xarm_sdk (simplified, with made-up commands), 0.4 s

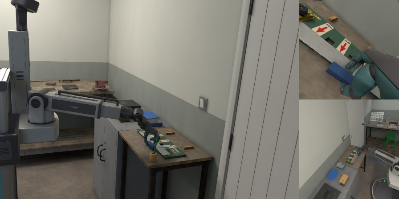R 690 -204 30, -1 0 -100, 100 1 -1, 38, tips 15 21 122, 24 74 123, 6 74 123, -9 31 78, -18 32 70. Base. Camera -11 -1730 739, 39 89 -24, 92 -38 7
arm.set_servo_cartesian([690.0, -204.3, 29.9, -179.6, -0.1, 90.5])
arm.set_gripper_position(347)
arm.move_thumb(15.2, 21.0, 121.9)
arm.move_index(24.1, 74.2, 123.0)
arm.move_middle(6.2, 74.0, 122.8)
arm.move_ring(-8.5, 31.5, 78.4)
arm.move_little(-18.2, 32.0, 70.0)
base.move(0.0, 0.0, 0.0)

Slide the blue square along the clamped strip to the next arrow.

arm.set_servo_cartesian([689.9, -204.3, 30.1, -179.6, -0.1, 90.5])
arm.set_gripper_position(148)
arm.move_thumb(15.2, 33.4, 121.9)
arm.move_index(24.2, 61.6, 122.5)
arm.move_middle(6.2, 61.8, 122.8)
arm.move_ring(-8.5, 31.4, 77.8)
arm.move_little(-17.9, 32.3, 69.7)
base.move(-0.1, 0.0, 0.0)
